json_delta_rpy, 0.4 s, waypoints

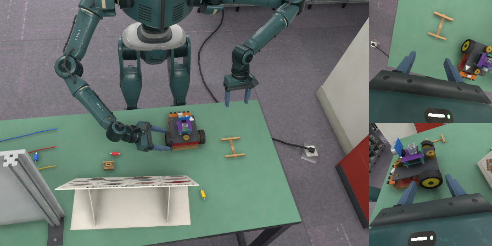R 521 -26 45, 0 90 -44, 100 0 0, 73. L 443 271 155, 31 3 -95, 9 -100 -1, 72. Base. Camera 1193 -172 1194, -53 17 -83, 17 98 9

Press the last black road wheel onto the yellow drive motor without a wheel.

{"right": {"position": {"x": -13.5, "y": -71.0, "z": 42.1}, "rotation": {"roll": -15.2, "pitch": 11.9, "yaw": -15.8}}, "left": {"position": {"x": -0.1, "y": -0.1, "z": 0.1}}, "base": {"forward": 0.0, "left": -0.1, "turn_left": 0.0}}
